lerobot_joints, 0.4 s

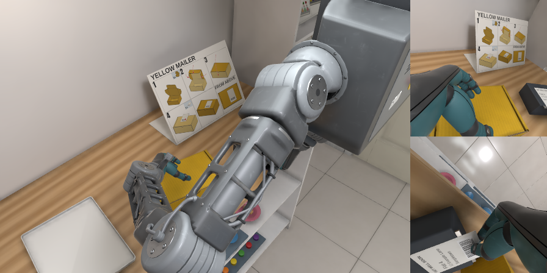R joints 41 36 -123 122 -19 -65 -59, 232 -41 937, 89 30 -35, -43 25 -87, 0, tips 15 39 124, 17 53 126, 6 44 74, -10 40 65. L joints -26 68 -11 112 110 -34 -12, 344 261 1024, -28 -65 -70, -95 29 11, 64, tips 15 -7 124, 21 -86 125, 4 -86 125, -12 -87 122. Torso joints 661. Base. Camera -186 700 1794, 51 -53 -68, -72 -69 -1
{"right_j1.pos": 41.2, "right_j2.pos": 36.2, "right_j3.pos": -122.7, "right_j4.pos": 121.7, "right_j5.pos": -19.3, "right_j6.pos": -64.6, "right_j7.pos": -58.7, "right_grip.pos": 0, "right_thumb_x.pos": 15.3, "right_thumb_y.pos": 38.9, "right_thumb_z.pos": 124.4, "right_index_x.pos": 16.8, "right_index_y.pos": 52.6, "right_index_z.pos": 125.6, "right_middle_x.pos": 6.4, "right_middle_y.pos": 43.6, "right_middle_z.pos": 74.1, "right_ring_x.pos": -10.0, "right_ring_y.pos": 40.1, "right_ring_z.pos": 65.5, "left_j1.pos": -25.8, "left_j2.pos": 67.7, "left_j3.pos": -11.0, "left_j4.pos": 111.6, "left_j5.pos": 110.3, "left_j6.pos": -34.0, "left_j7.pos": -11.7, "left_grip.pos": 66, "left_thumb_x.pos": 15.0, "left_thumb_y.pos": -7.3, "left_thumb_z.pos": 124.2, "left_index_x.pos": 21.3, "left_index_y.pos": -86.1, "left_index_z.pos": 125.1, "left_middle_x.pos": 3.7, "left_middle_y.pos": -85.8, "left_middle_z.pos": 124.9, "left_ring_x.pos": -12.2, "left_ring_y.pos": -86.6, "left_ring_z.pos": 121.6, "t1.pos": 661.4, "forward.pos": 0.0, "left.pos": 0.0, "turn_left.pos": 0.0}

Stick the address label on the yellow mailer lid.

{"right_j1.pos": 41.7, "right_j2.pos": 36.6, "right_j3.pos": -122.6, "right_j4.pos": 123.5, "right_j5.pos": -18.7, "right_j6.pos": -65.6, "right_j7.pos": -59.5, "right_grip.pos": 0, "right_thumb_x.pos": 16.0, "right_thumb_y.pos": 46.4, "right_thumb_z.pos": 121.7, "right_index_x.pos": 17.8, "right_index_y.pos": 45.8, "right_index_z.pos": 123.1, "right_middle_x.pos": 6.4, "right_middle_y.pos": 43.6, "right_middle_z.pos": 68.8, "right_ring_x.pos": -10.0, "right_ring_y.pos": 40.2, "right_ring_z.pos": 60.3, "left_j1.pos": -25.9, "left_j2.pos": 67.7, "left_j3.pos": -10.9, "left_j4.pos": 111.6, "left_j5.pos": 110.4, "left_j6.pos": -34.0, "left_j7.pos": -11.7, "left_grip.pos": 66, "left_thumb_x.pos": 15.3, "left_thumb_y.pos": -7.6, "left_thumb_z.pos": 124.2, "left_index_x.pos": 21.2, "left_index_y.pos": -85.8, "left_index_z.pos": 125.1, "left_middle_x.pos": 3.7, "left_middle_y.pos": -85.3, "left_middle_z.pos": 125.0, "left_ring_x.pos": -12.9, "left_ring_y.pos": -86.4, "left_ring_z.pos": 121.6, "t1.pos": 661.4, "forward.pos": -0.2, "left.pos": 0.0, "turn_left.pos": 0.0}
